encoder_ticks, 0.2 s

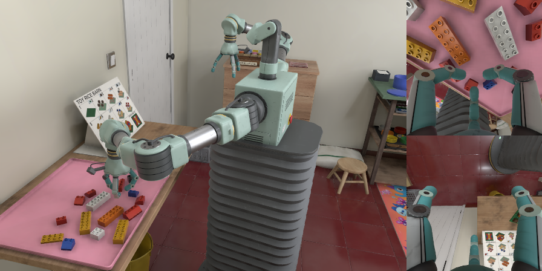R joints -14 108 41 114 -113 134 97, 327 -427 332, 0 0 -100, 35 94 0, 142, tips 0 -82 147, 71 41 147, -71 41 147. L joints 77 73 -84 110 -128 102 0, 416 412 68, 0 0 -100, 100 -9 0, 34, tips 0 25 132, 22 -12 133, -22 -12 132. Torso joints 397. Base. Camera -251 1230 777, 36 -83 -42, -91 -41 3
1887,3271,2517,3341,762,3574,3147,142,0,-82,147,71,41,147,-71,41,147,2923,2876,1090,3299,595,3210,2052,34,0,25,132,22,-12,133,-22,-12,132,397,0,0,2048

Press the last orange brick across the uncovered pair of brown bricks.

1886,3272,2517,3340,762,3573,3147,142,0,-82,147,71,41,147,-71,41,147,2909,2943,1089,3248,623,3176,1956,34,0,25,132,22,-12,133,-21,-13,132,397,0,0,2048
